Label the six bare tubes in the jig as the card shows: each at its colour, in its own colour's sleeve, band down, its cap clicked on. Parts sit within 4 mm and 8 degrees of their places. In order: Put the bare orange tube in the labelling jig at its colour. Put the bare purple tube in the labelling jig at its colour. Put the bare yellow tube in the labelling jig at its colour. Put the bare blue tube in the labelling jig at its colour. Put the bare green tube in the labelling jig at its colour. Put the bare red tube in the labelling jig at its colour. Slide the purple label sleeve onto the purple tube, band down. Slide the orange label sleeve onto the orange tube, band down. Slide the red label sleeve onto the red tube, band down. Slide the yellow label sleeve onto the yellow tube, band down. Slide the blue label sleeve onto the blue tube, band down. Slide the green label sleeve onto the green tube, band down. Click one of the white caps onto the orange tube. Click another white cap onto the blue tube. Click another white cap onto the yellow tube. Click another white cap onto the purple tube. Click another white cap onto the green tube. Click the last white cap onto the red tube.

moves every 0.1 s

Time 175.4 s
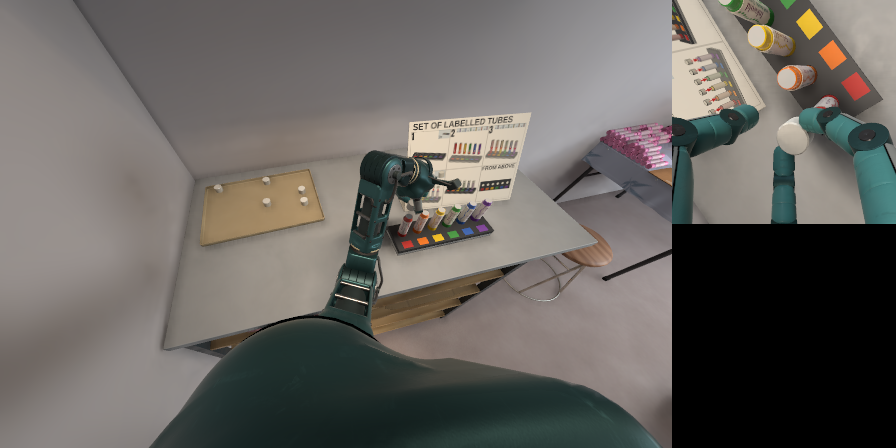C553 R555617357536591521423542452034t500469653i520511655m481511655e511624300 E482553

R535506500501509500500
R520512499
R508513500500502499500
R501509500
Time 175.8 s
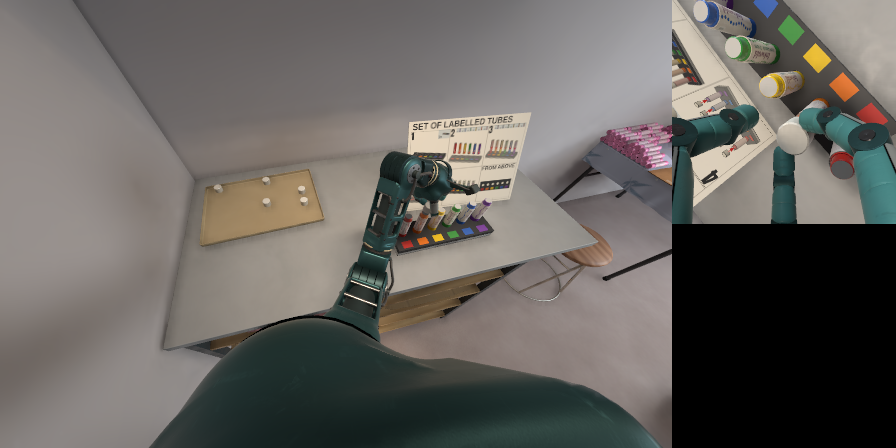C553 R568620357538591518418542461034t500469653i520511655m481511655e515624298 E482553

hold
hold
hold
R499501499
R498502499
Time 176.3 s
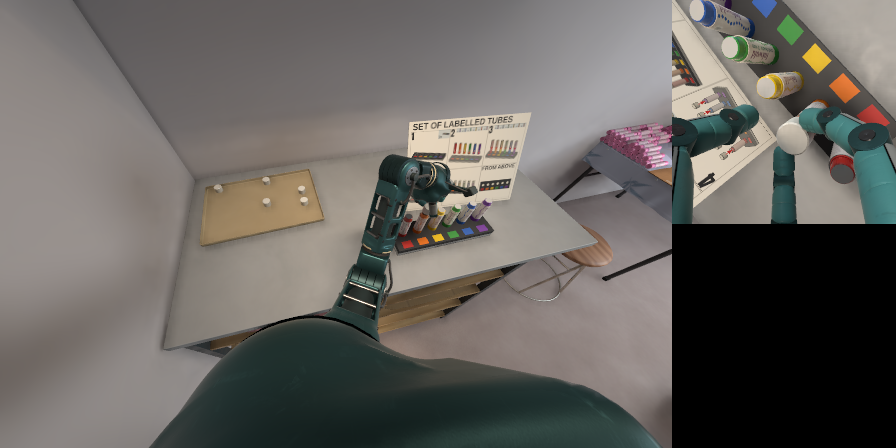C553 R568621357538591518418542461034t500469653i520511655m481511655e515625298 E482553

R498503499
R500504500
R500505500
R500506500
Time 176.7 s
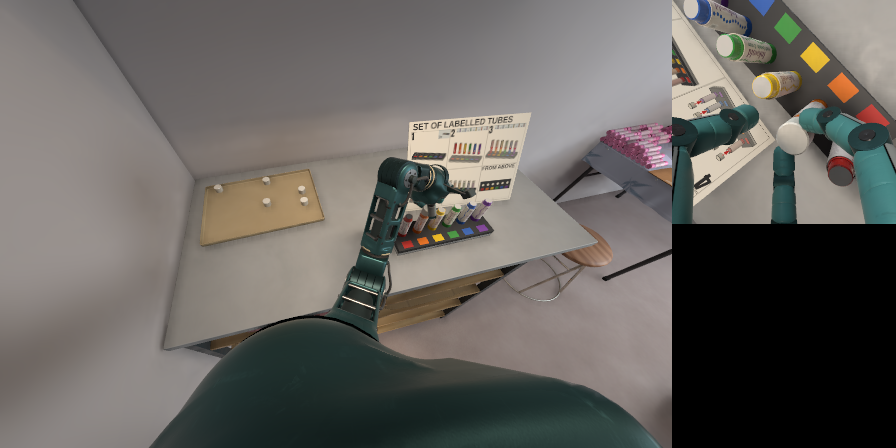C553 R568623357538591518418542461034t500469653i520511655m481511655e514626297 E482553

R500507500
R500507500
R500506500
R500505500
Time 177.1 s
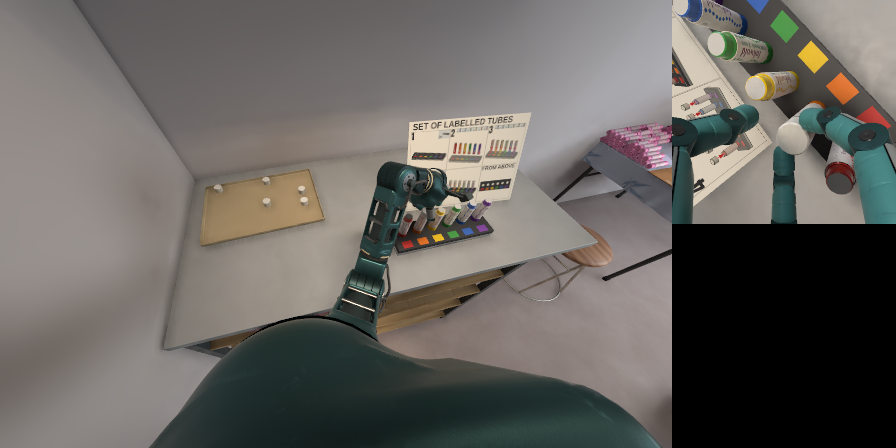C553 R568626357538591518418542461034t500469653i520511655m481511655e514627296 E482553

R500504500
R500505500
R500504500
hold
hold
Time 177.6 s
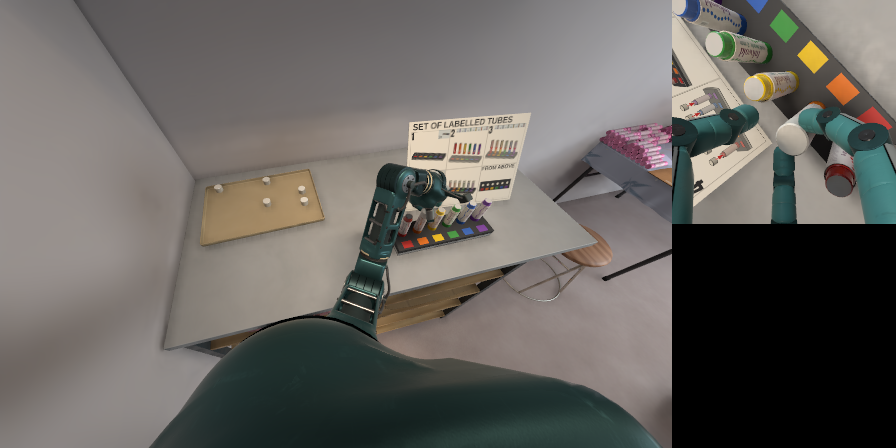C553 R568626357539590518418543461035t500469653i520511655m480511655e514627295 E482553

R500503500i495497498m505497498
Ri499500500m501500500
R500502500t500499500i501500500m499500500
Rt500498500i501501500m499501500
R500501500t500497500i502501500m498501500
R500499500t500496500i502501500m498501500
R498490500t500495500i507504498m493504498
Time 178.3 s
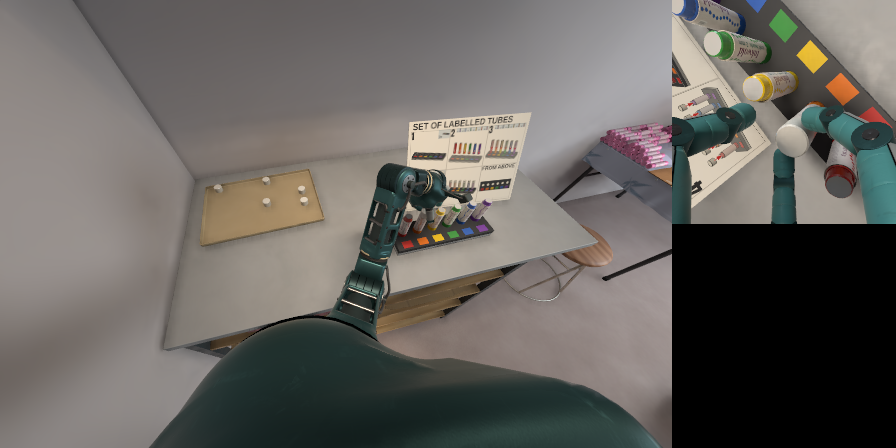C554 R568626357538591518418542461040t500465653i522513655m478513655e514627295 E482553

R494483502500499500500t500498500i507504498m493504498
R483482506500497500500t500501500i505503498m495503498
R470488511500495500500t500503500i502501499m498501499
R458496515501493499500t500504500
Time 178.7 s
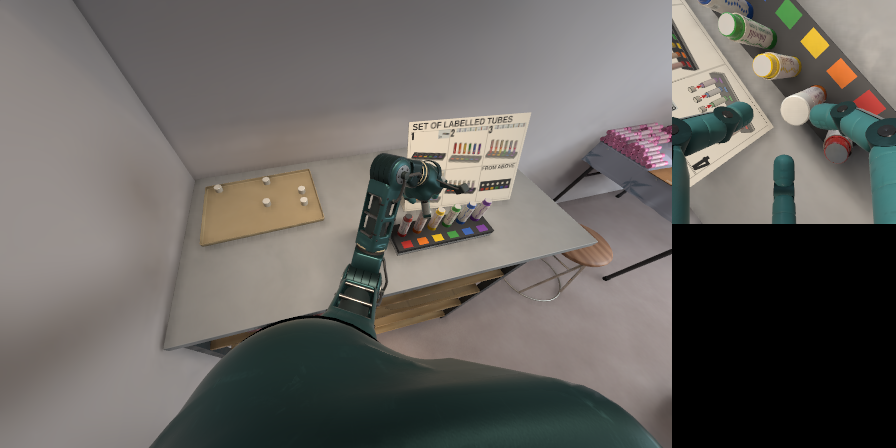C553 R561620359538591519420542458050t500464653i528516653m472516653e511625299 E482553

R452503517501491499500t500504500
R449508517501490499500
R449509517501490499500i499500500
R450510517500490499500
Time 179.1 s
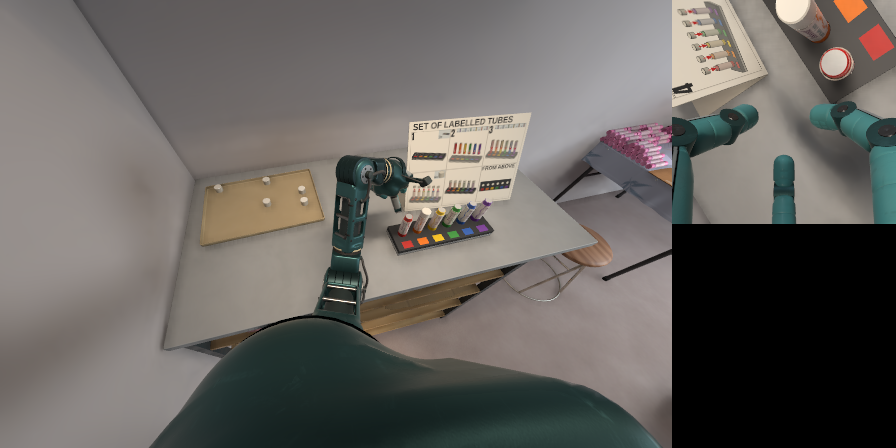C553 R541622366536590526427545448047t500468653i528516653m473516653e501627298 E482553

R450510518500490499500
R450510518501490500500
R450509517501491500500
R450509517501490499500
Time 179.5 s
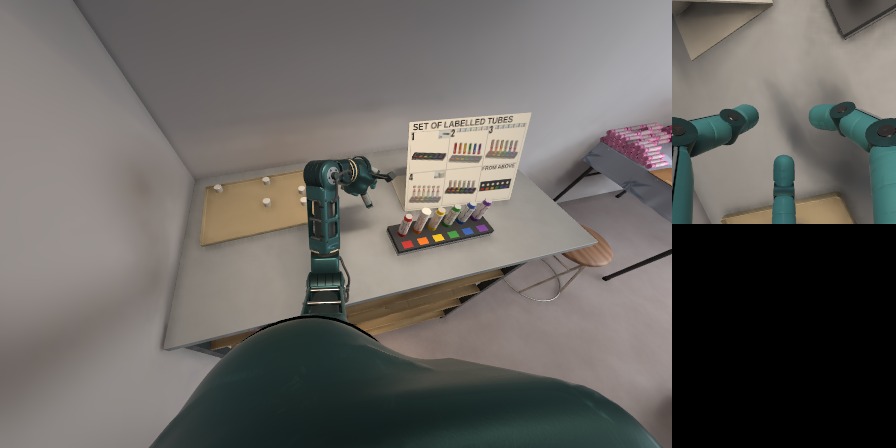C553 R520626374534589531435546439046t500468653i527516653m472516653e491628298 E482553

R450509518501490499500
R450509518501490500500
R450509518502490500500
R450509517502490500500
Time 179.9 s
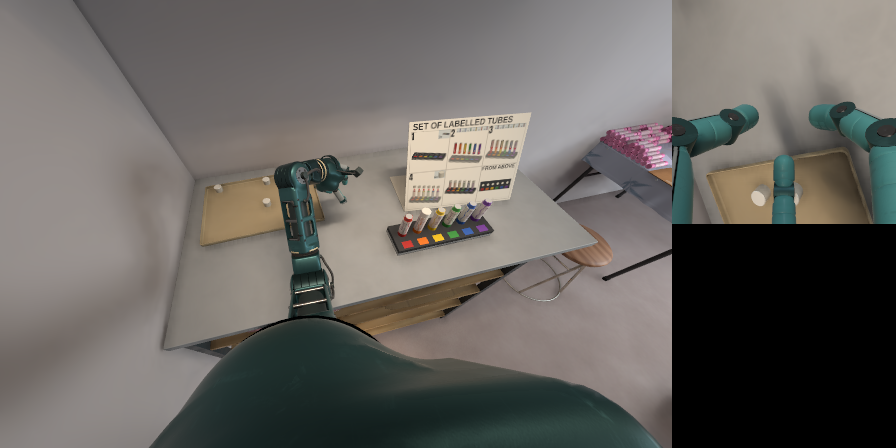C553 R499630382530588537445547431046t500468653i527516653m472516653e483628297 E482553

R450510517501490500500
R450510517501490500500
R452512517501491500500
R460517514502492500500
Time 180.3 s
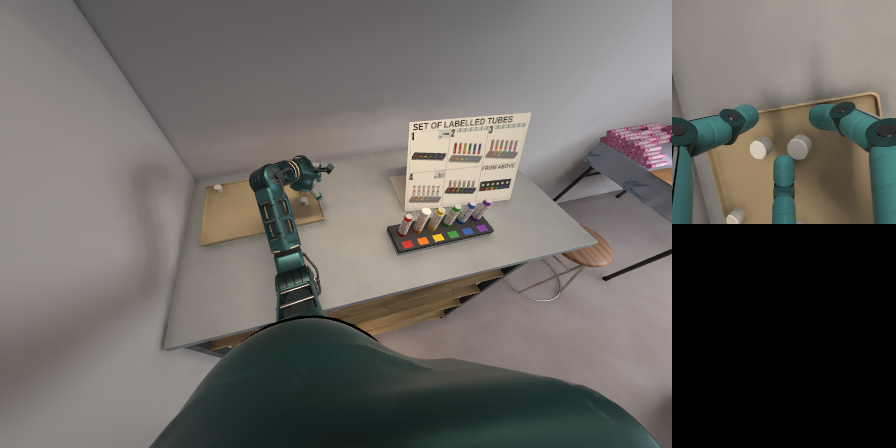C553 R478635389526587541455549425046t500468653i527516653m472516653e475625298 E482553

R469521511501494500500
R483520506501496500500
R494515502
R500509499
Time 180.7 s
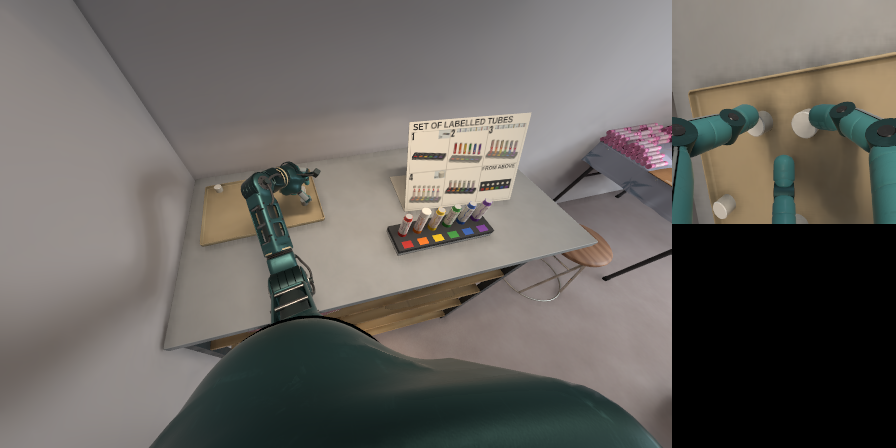C553 R470642393523587544460550423046t500468653i527516653m472516653e472626297 E482553

hold
R500500500
hold
R500501501
R501506502
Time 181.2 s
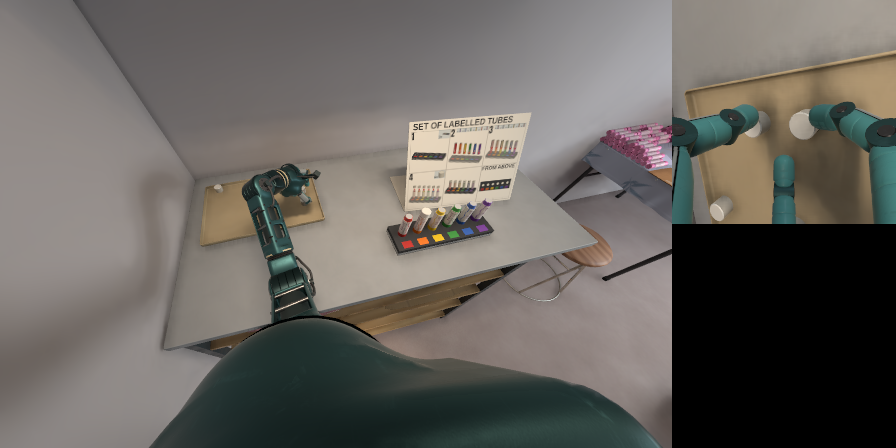C553 R470643393523587544460550423046t500468653i527516653m472516653e472626296 E482553

R502513503500501500500
R502517502
R501517502
R501513501
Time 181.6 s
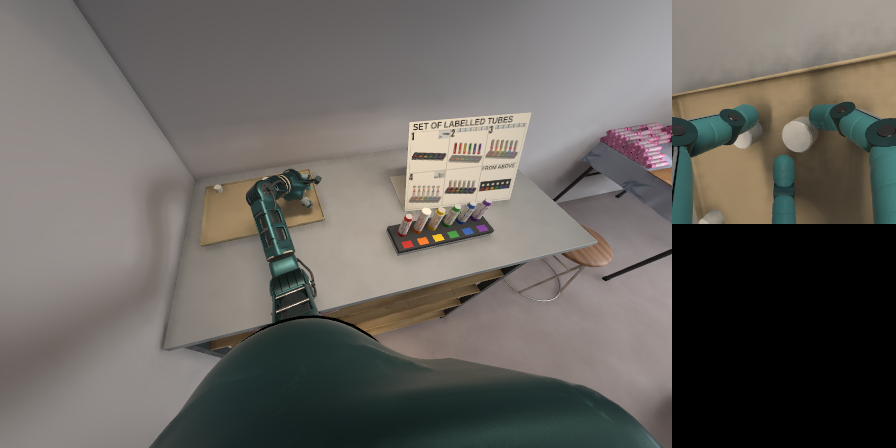C553 R470650394524587544459550423046t500468653i527516653m472516653e473626296 E482553

R500509501
hold
hold
hold
Ri493496502m506496502
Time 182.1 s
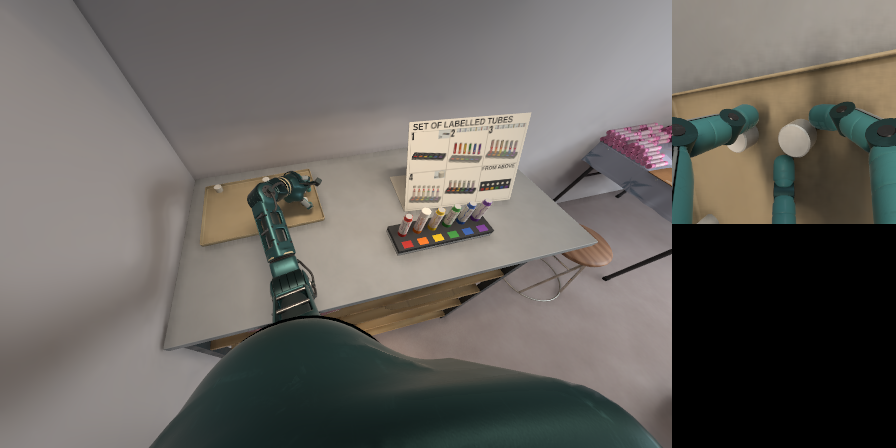C553 R470652394523587544459550423046t500468653i527516653m473516653e473627296 E482553

hold
Ri492495500m507496501
Ri491495498m510494498
Ri492495498m509495498
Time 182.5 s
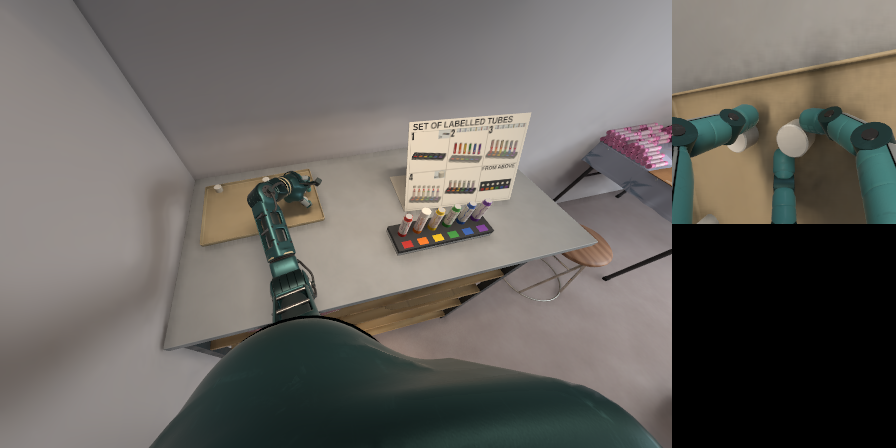C553 R470652394523587544459550423036t500468653i520511654m479512654e473627296 E482553

Ri488493496m511493497
Rm512493496
hold
hold
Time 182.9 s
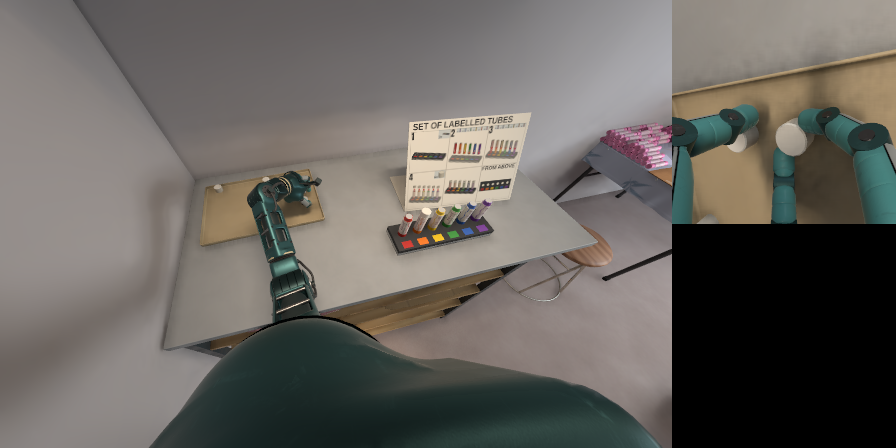C553 R470652394523587544459550423034t500468653i519511655m480512655e473627296 E482553

R503492499m512493495
R508485498
R522482496
R536484493
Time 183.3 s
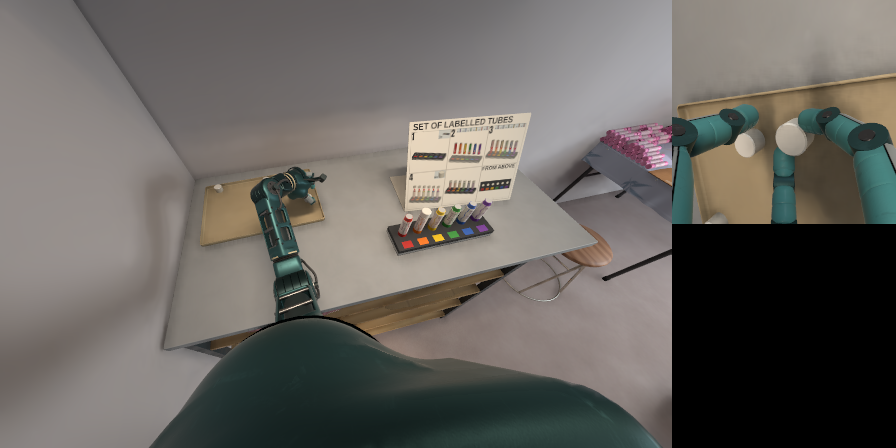C553 R476646393523587544459550424034t500468653i519511655m480512655e475627295 E482553

R547486491500501500500
R551487490500502500500
R553487490500503500500
R552487490500503500500
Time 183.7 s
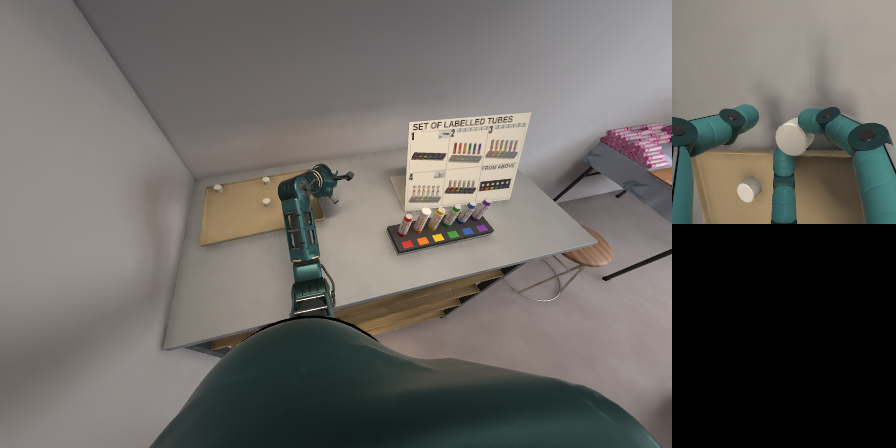C553 R494641389524587544457550425034t500468653i519511655m480512655e484631293 E482553

R552488490499503500500
R552488490499504499500
R553487490500505499500
R553487490500505500500
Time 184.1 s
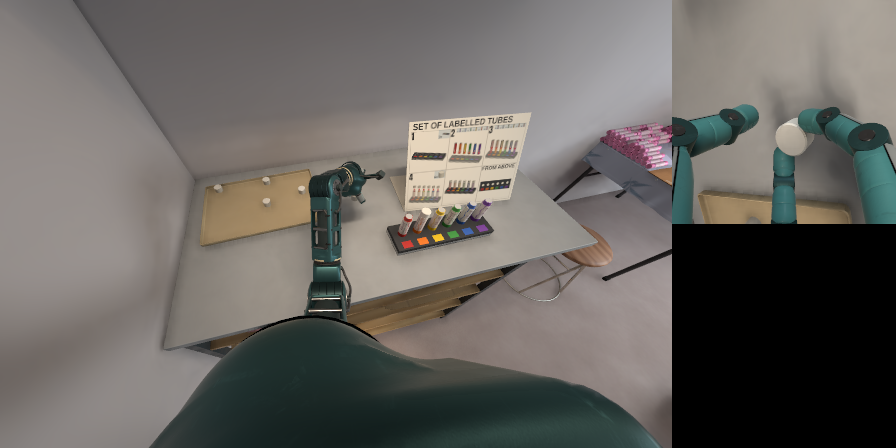C553 R519635384527587542453550427034t500468653i519511655m480512655e493632293 E482553

R552487490500505500500
R552486490500506499500
R552486490500507499500
R552487490500507500500
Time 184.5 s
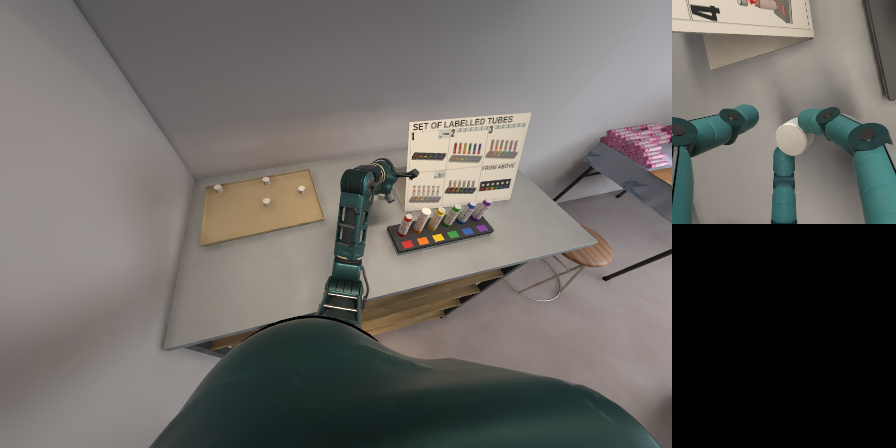C553 R541630379531587539447550431034t500468653i519511655m480512655e503630294 E482553

R552488490500507500500
R552487490500507500500
R552487490500508500500
R552486490500509499500
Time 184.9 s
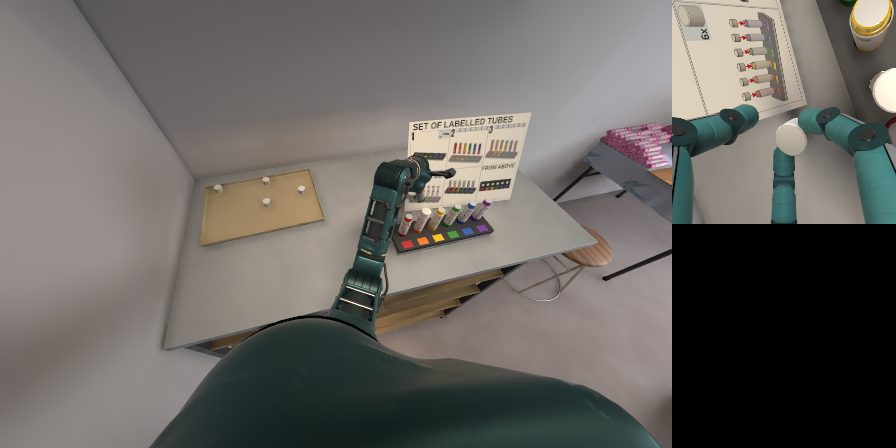C553 R563625375534587535440549437034t500468653i519511655m480511655e513627296 E482553

R552487490500509499500
R552487490500509500500
R552487490500509500500
R552487490500510499500
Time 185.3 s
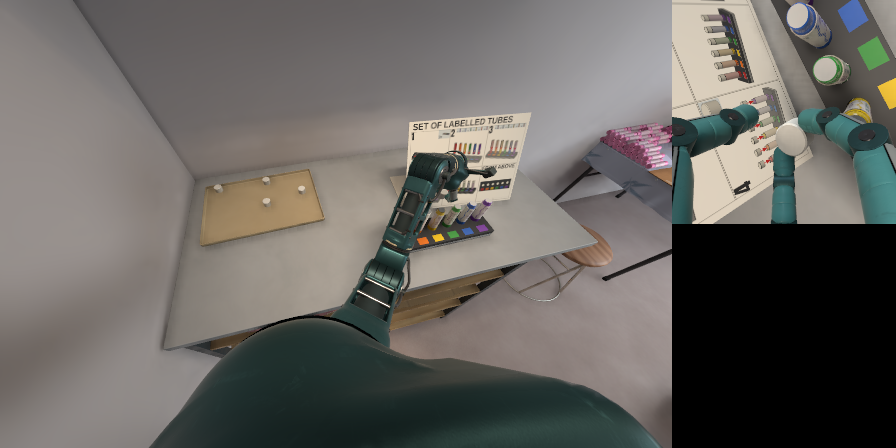C553 R584619370539587530432549445034t500468653i519511655m480511655e524620299 E482553

R551488490500510499500
R550490490501510499500
R543498491501509500500
R532506494500507500500
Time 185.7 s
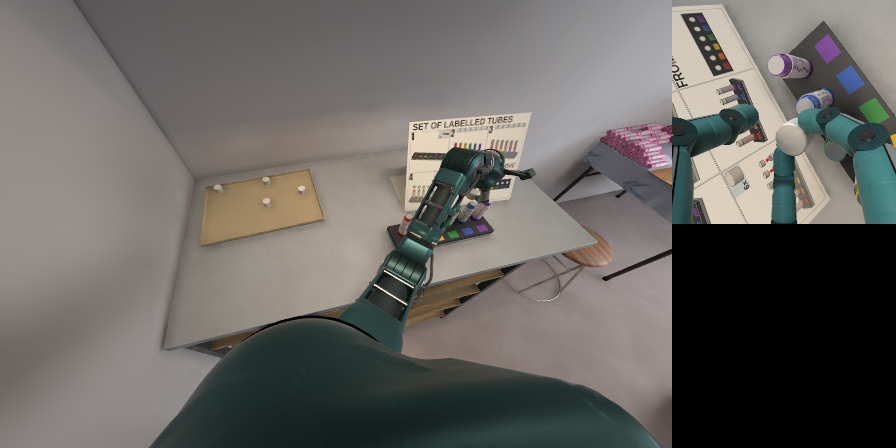C553 R602617367542587526426550455034t500468653i519511655m480511655e533613300 E482553

R518512497500504499500
R507512499
R500509499
hold
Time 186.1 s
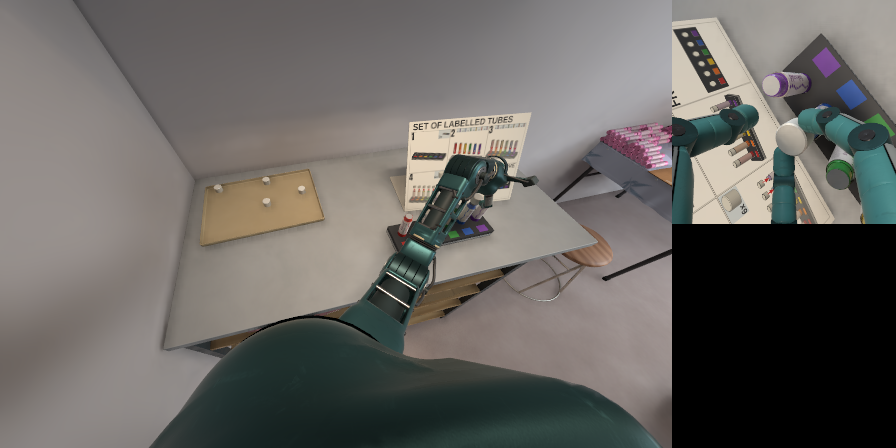C554 R607621366544587524425550457034t500468653i519511655m480511655e535614298 E482553

hold
hold
R499502500
R499503500
R499504500
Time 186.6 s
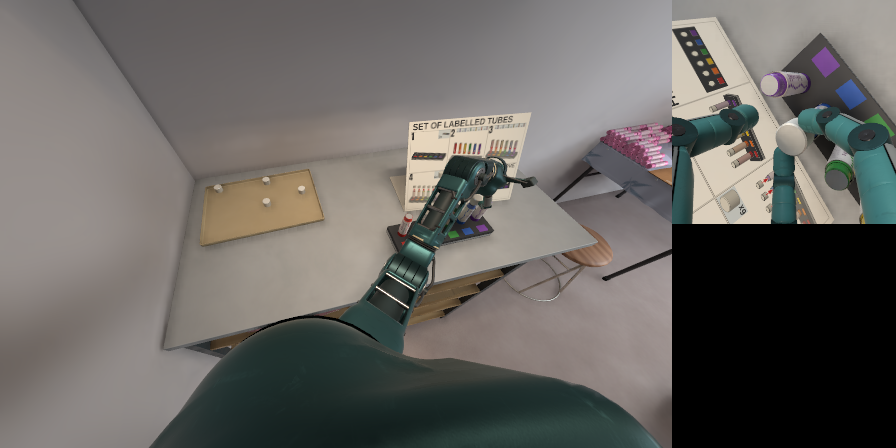C553 R607622366544586524425550457034t500468653i519511655m480511655e534614298 E482553

R500504500
R500505500
R500506500
R500507500
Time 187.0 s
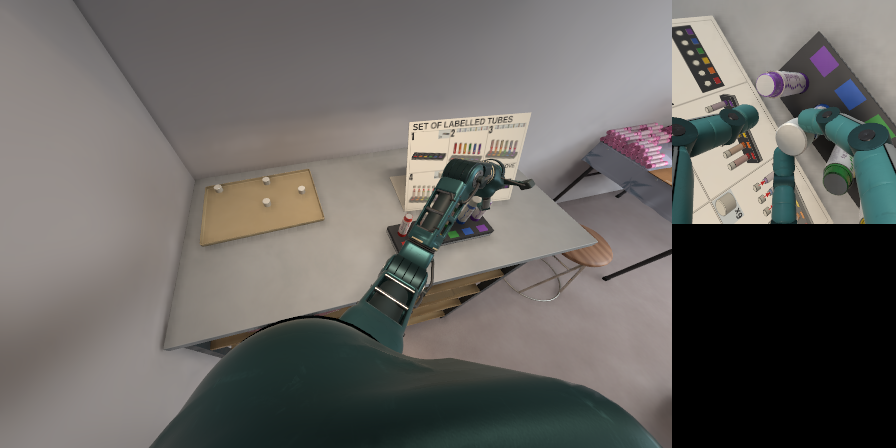C553 R607624366544587524425550457034t500468653i519511655m480511655e534615298 E482553

R500507500
R500506500
R500505500
R500504500
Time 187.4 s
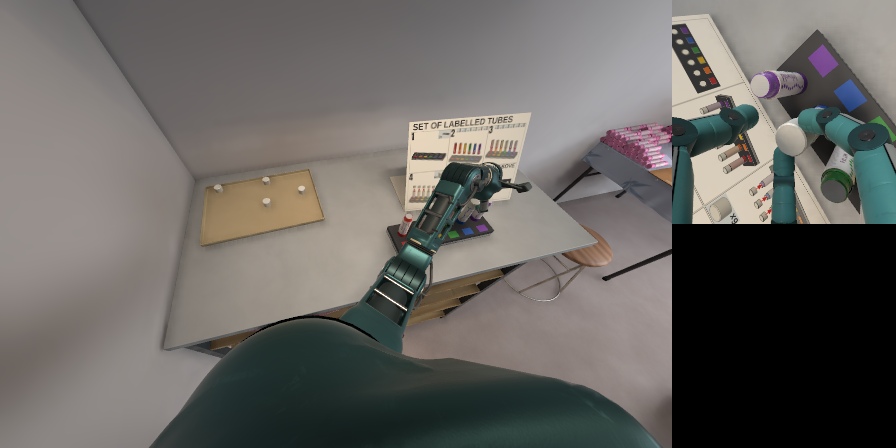C553 R607626366544586525425550457034t500468653i519511655m480511655e534616297 E482553

R500505500
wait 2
R500503500i492495497m509495497
Ri497498499m503498499
R500502500i501500500m499500500
Rt500498500i501501500m499501500
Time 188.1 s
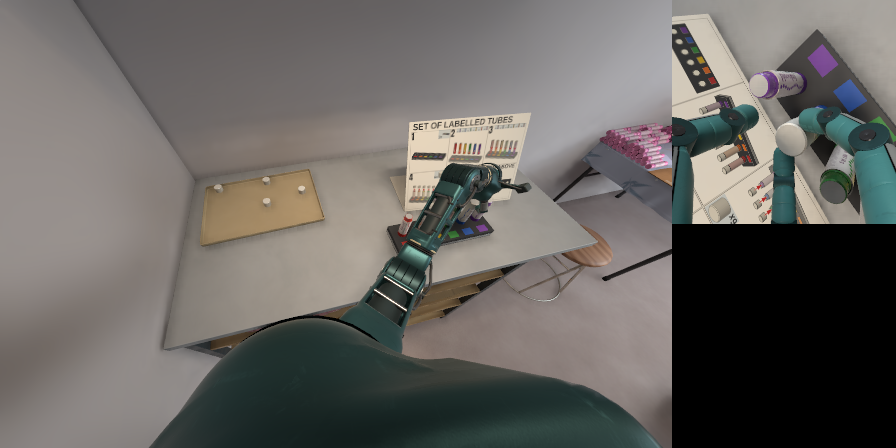C553 R607626366544586525425551457035t500468653i520512655m480512655e534616297 E482553

R500502500t500497500i501501500m498501500
R500499500t500496500i502501500m498501500
R499490500t500494500i505503499m495503499
R496481501t500497500i508505498m492504498
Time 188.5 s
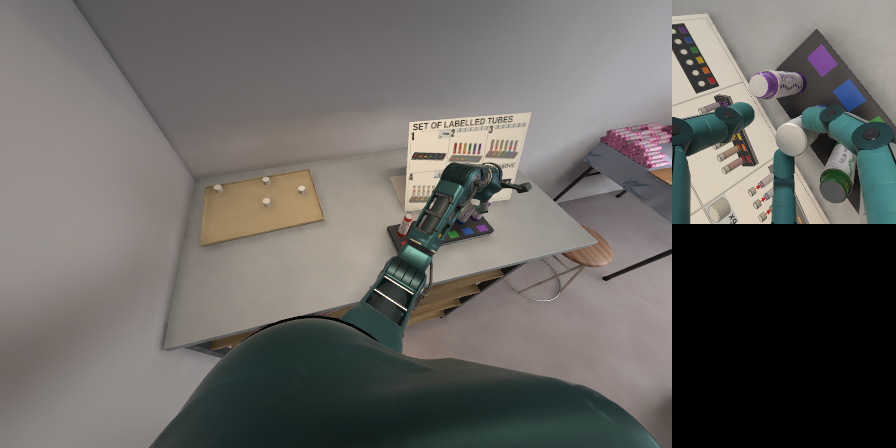C554 R607626365544587524425550457041t500465653i522513655m478513655e534616297 E482553

R485475502500498501500t500500499i506504498m495503498
R472474504500496501500t500503500i503502499
R459482506500495500500t500504500m500500499
R450494507500494500500t500505500
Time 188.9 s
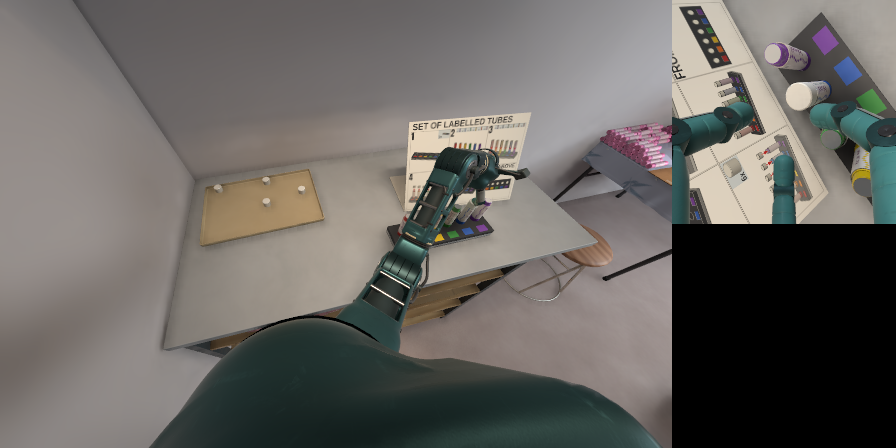C553 R596616367542587527427550454050t500465652i528516653m472516653e530615300 E482553

R446502507500493500500
R446506507499492500500i499500499
R447508507499493500500
R447509507500493501500
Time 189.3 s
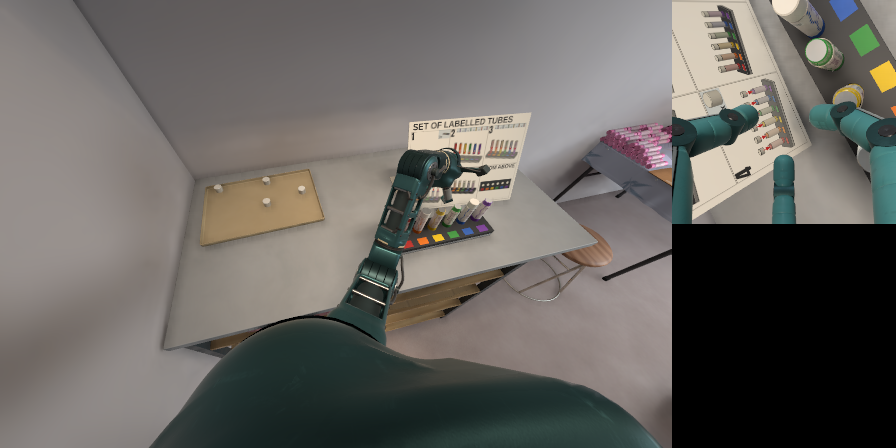C553 R574618370540586530432550446046t500468652i527516652m473516652e519622299 E482553

R446509508500493501500
R446509508500493500500
R446509507500493500500
R447509507499492501500
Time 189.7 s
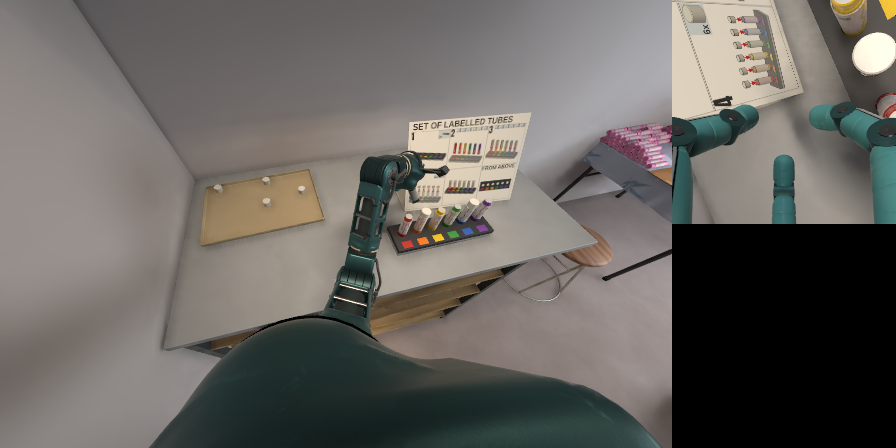C553 R552621374537586535438550440046t500468652i527516652m473516652e508627298 E482553

R447508507499492501500
R447508507500493500500
R446509507500493500500
R446509508500493500500
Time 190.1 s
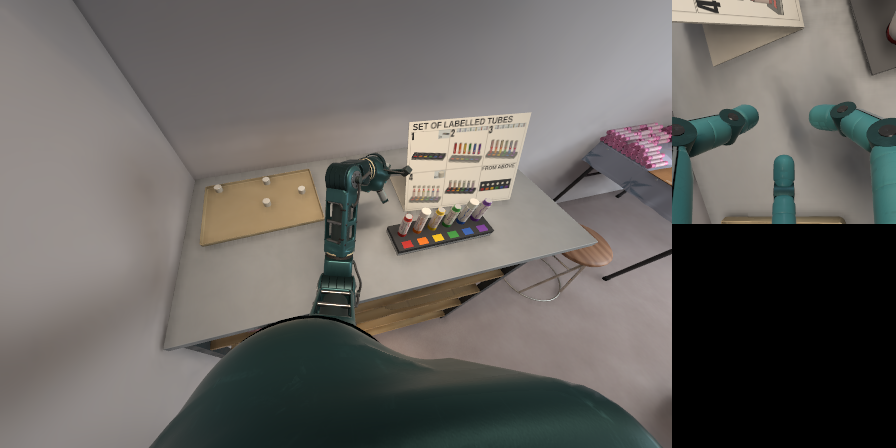C553 R529625377533587538445550434046t500468652i527516652m473516652e497630296 E482553

R446508508500493501500
R446508507500493501500
R447508507500493500500
R447509507500492500500
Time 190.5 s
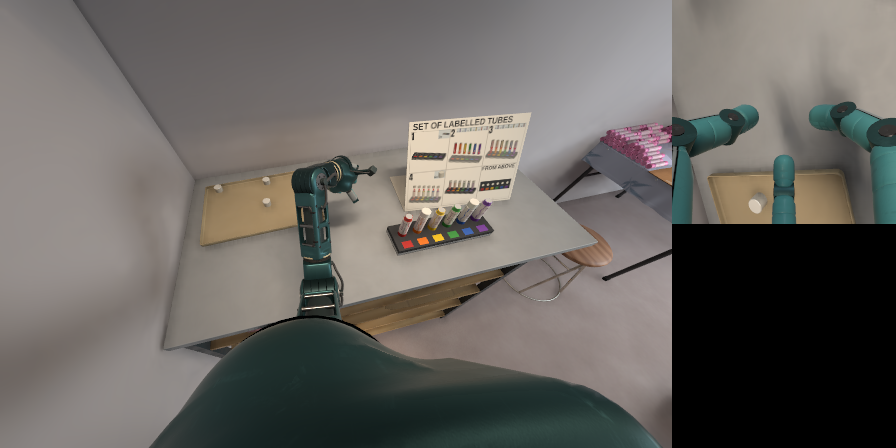C553 R507628380528587541451550428046t500468652i527516652m473516652e488630295 E482553

R446509508500492500500
R446508508500493501500
R447508507500493501500
R447508507500492500500
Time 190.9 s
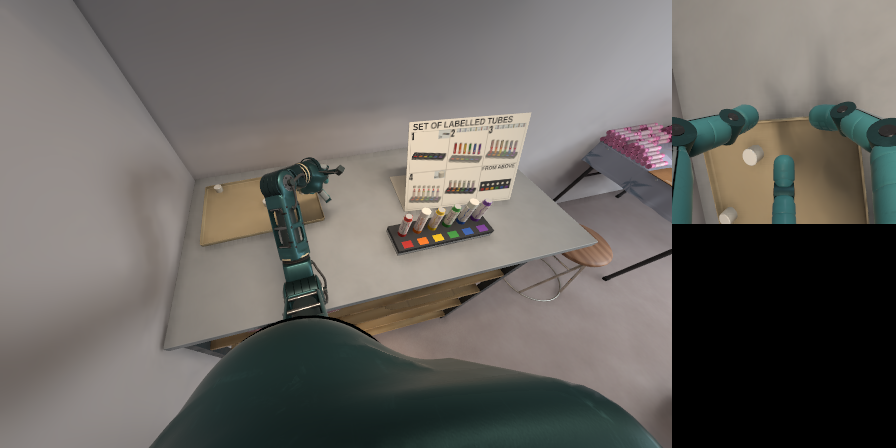C553 R485632384524587544459550424046t500468652i527516652m473516652e479629294 E482553

R446509507500492500500
R446508507500493500500
R447508507500493501500
R447508508500493501500
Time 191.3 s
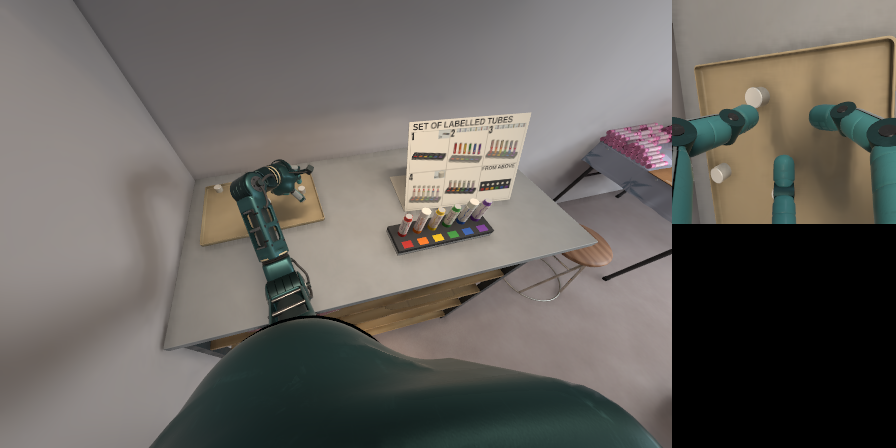C553 R462635387519587546467550420046t500468652i527516652m473516652e470626295 E482553

R447508508500492501500
R448508507500492500500
R454509505500494500500
R463509504501495501500
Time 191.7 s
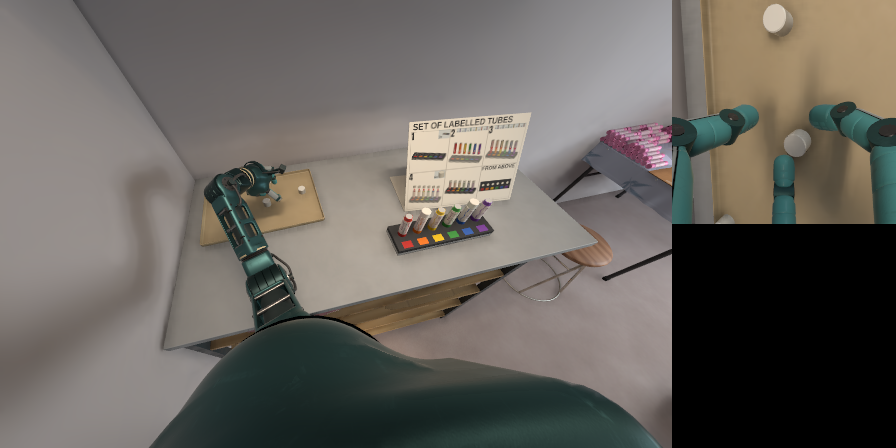C553 R441639390515587547476549417046t500468652i527516652m473516652e461621296 E482553

R478511503
R491512502
hold
R500503500
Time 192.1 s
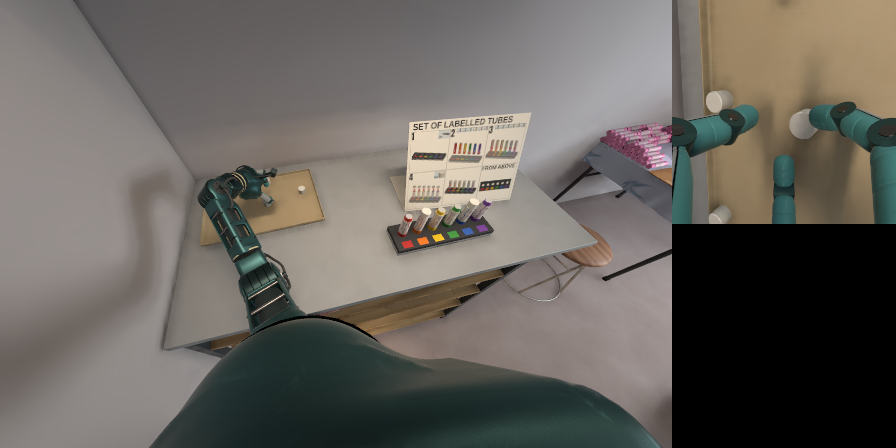C553 R435643391513587548477550416046t500468652i527516652m473516652e459620296 E482553

hold
hold
R501506501
R501513503499500499500
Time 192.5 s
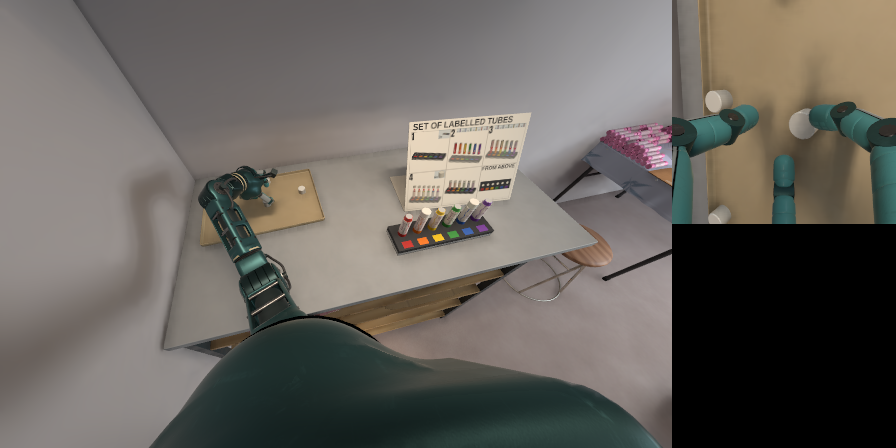C553 R435644392513587548477550416046t500468652i527516652m473516652e459620296 E482553

R502517503
R501516503
R501513501
R500509501
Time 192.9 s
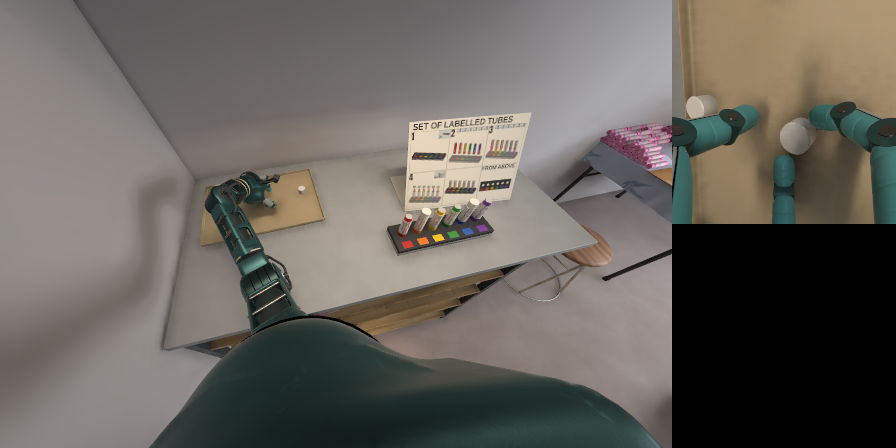C554 R435650392514587547478549416046t500468652i527516652m473516652e459620296 E482553

R500504500
hold
hold
Ri494496502m506496502
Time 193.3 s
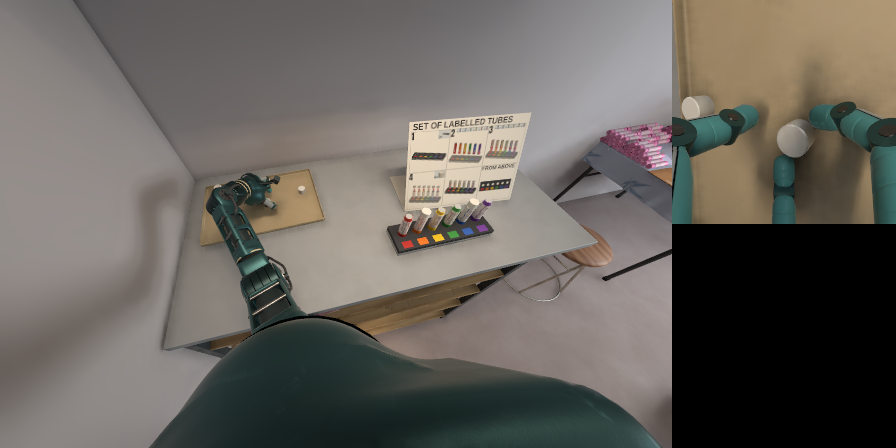C553 R435652393514587548478549416046t500468652i527516652m473516653e459620296 E482553

hold
Ri493496501m507496501
Ri491495499m510494498
Ri492495498
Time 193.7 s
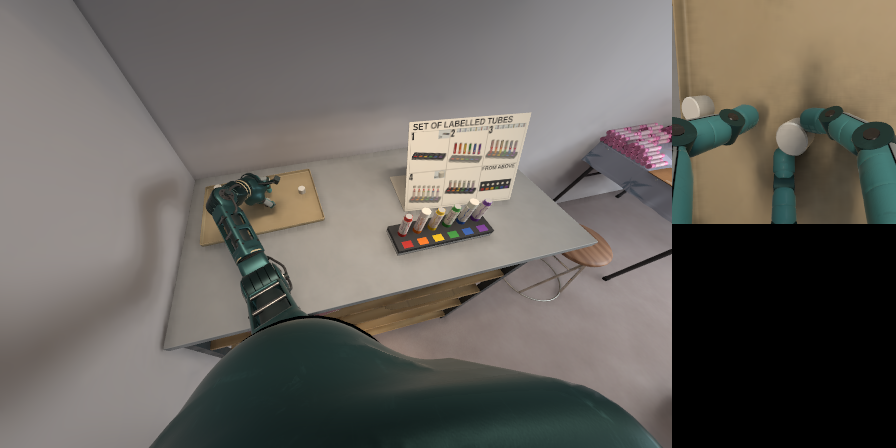C553 R435652393514587548478549416035t500468652i520512654m480511654e459620296 E482553

Ri490494497m511494497
Ri489494496m511493496
Ri489494497
hold
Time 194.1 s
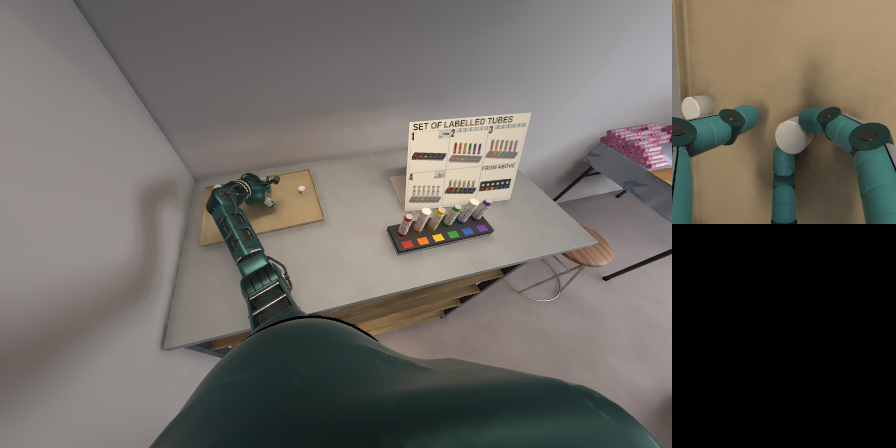C553 R435652393514587548478549416034t500469652i519511655m481511655e459620296 E482553

Ri489494496
hold
hold
R503492499
R509484498500501500500
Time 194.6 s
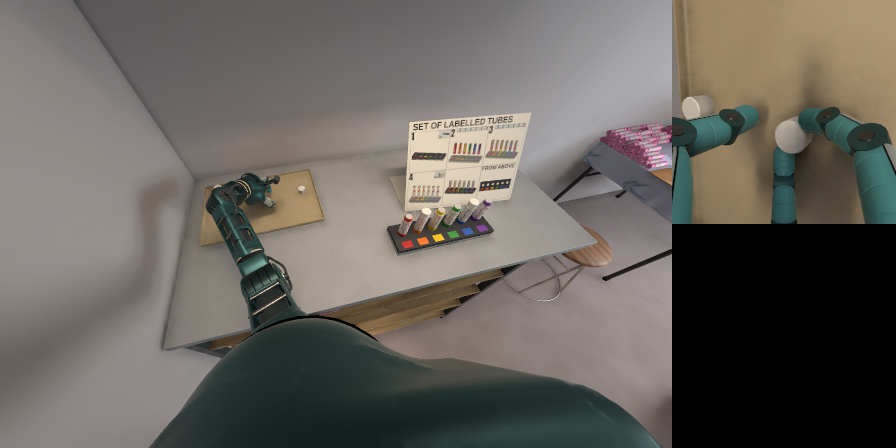C553 R436651392514587548478549416034t500469652i519511655m481511655e460621296 E482553

R524482495500504500500
R539484492500506500500
R550486490500507500500
R554487489500508500500
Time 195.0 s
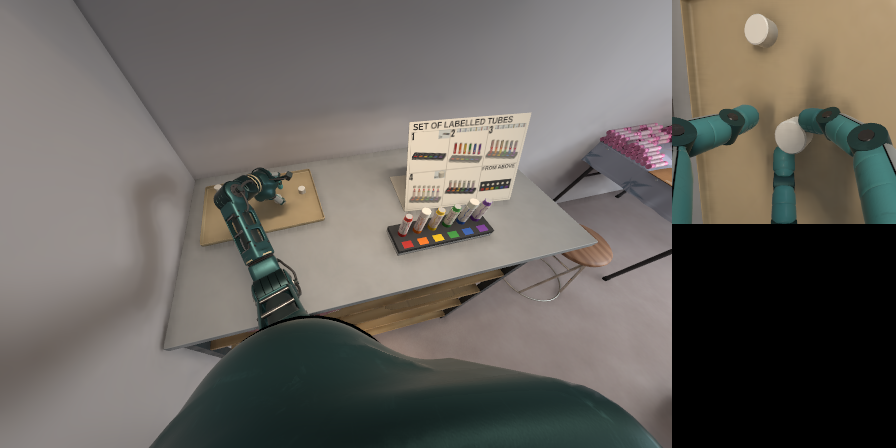C553 R450644389517587547472550418034t500469652i519511655m481511655e466625294 E482553

R555488489500509500500
R555488488500510499500
R555487488500510499500
R554487488500509499500
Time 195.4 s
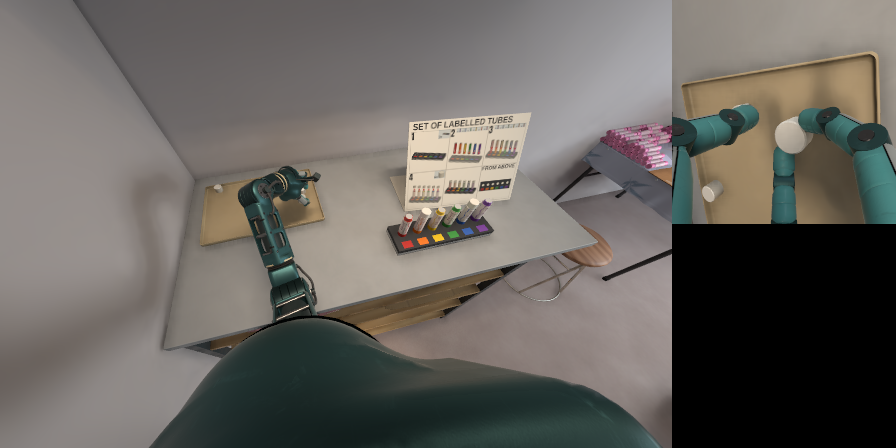C553 R473638384523587545461550423034t500469652i519511655m481511655e474630292 E482553

R555487489500509500500
R555488489499509500500
R555487489499509500500
R554487488500509499500
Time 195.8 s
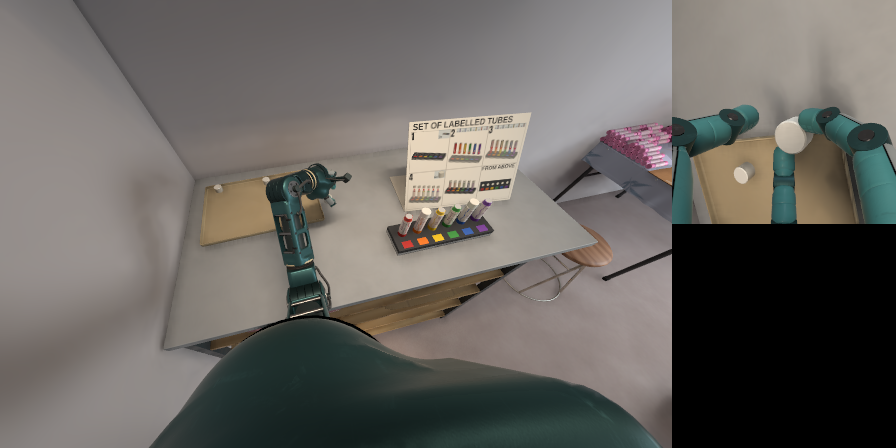C553 R496633379528587541452549428034t500469652i519511655m481511655e483632292 E482553

R555487488500510499500
R555488488500510500500
R555487489500509500500
R555487489500509499500
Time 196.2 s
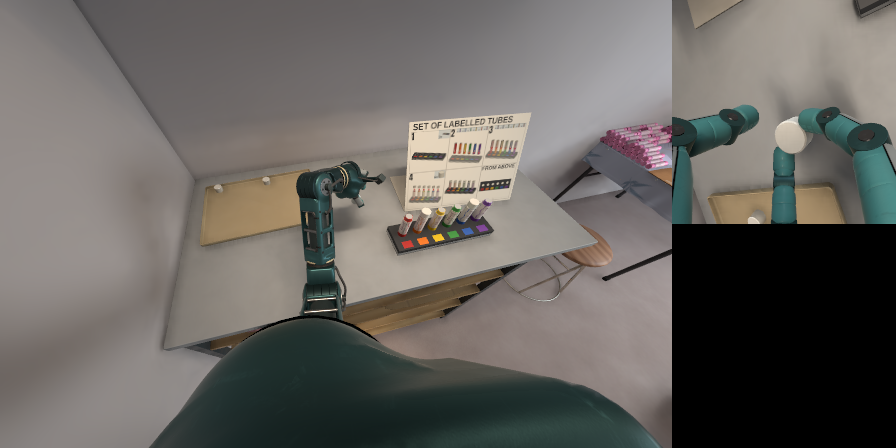C553 R519628374533587537442550435034t500469652i519511655m481511655e492632293 E482553

R554487489500509499500
R554487488500509500500
R555487488500509500500
R555487488500509500500
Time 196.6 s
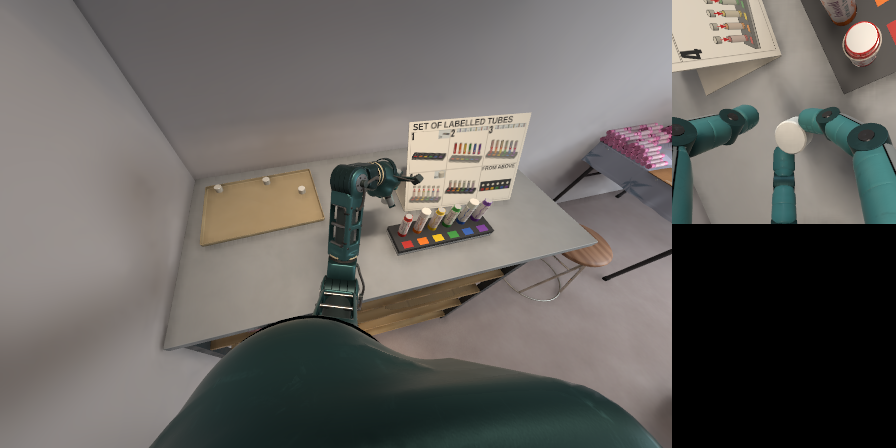C553 R542623368537587533435550443034t500469652i519511655m481511655e502630295 E482553

R555487489500509499500
R555487489500509499500
R554487489500509500500
R553490488500509500500
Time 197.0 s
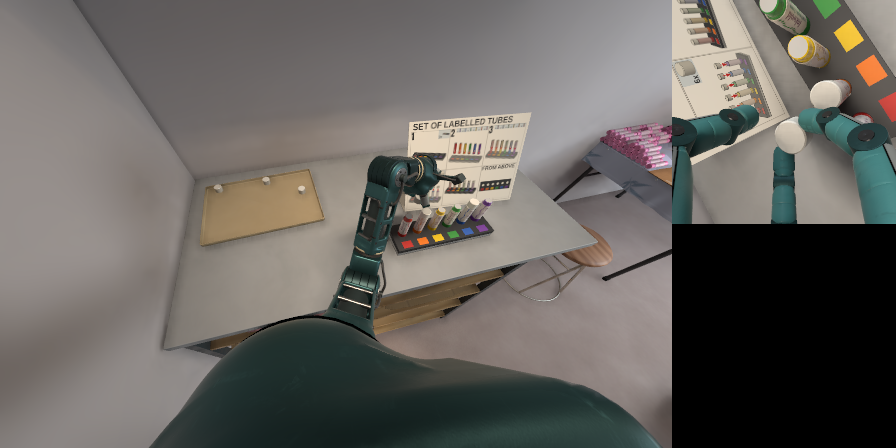C553 R564617363541587527428549452034t500469652i519511655m481511655e513625298 E482553

R546498490500508500500
R537506492500506499500
R522511495
R508513498
